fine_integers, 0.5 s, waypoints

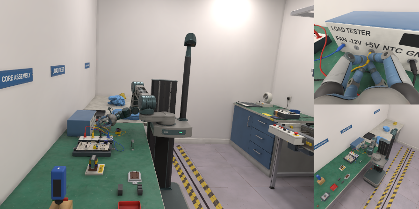R -97 -535 49, 36 -86 -37, -73 -1 -69, 2, tips 0 -11 156, 19 0 157, 0 11 157, -6 0 158. Base. Camera 1808 -324 607, -97 14 -18, 13 99 6
-9685,-53484,4900,13190,-20713,16368,231,0,-1071,15613,1938,0,15650,0,1060,15696,-605,0,15759,0,0,0

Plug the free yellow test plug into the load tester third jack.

-9368,-54908,4788,13222,-20727,16362,0,0,1832,13513,-2345,0,12259,0,-3245,11795,3702,0,11555,-1,0,-2
